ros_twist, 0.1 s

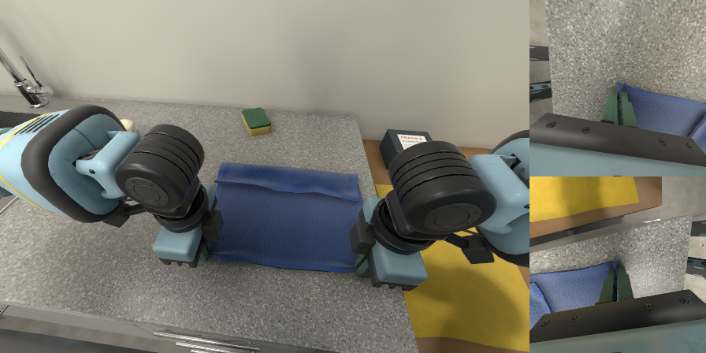R 359 -136 452, 0 2 -100, -100 0 0, 5. L 355 138 452, 1 0 -100, 100 0 1, 5. Base. Head 7 47. Camera 195 10 832, 68 8 -73, 12 -99 0

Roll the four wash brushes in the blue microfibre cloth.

right_twist: {linear: {x: -0.040, y: 0.005, z: 0.040}, angular: {x: -0.01, y: 0.09, z: 0.00}}
right_gripper: {position: 0.007}
left_twist: {linear: {x: -0.037, y: -0.005, z: 0.030}, angular: {x: -0.02, y: 0.17, z: 0.00}}
left_gripper: {position: 0.006}
cmd_vel: {linear: {x: 0.000, y: 0.000}, angular: {z: 0.00}}
head: {pan: 0.00, tilt: 0.00}
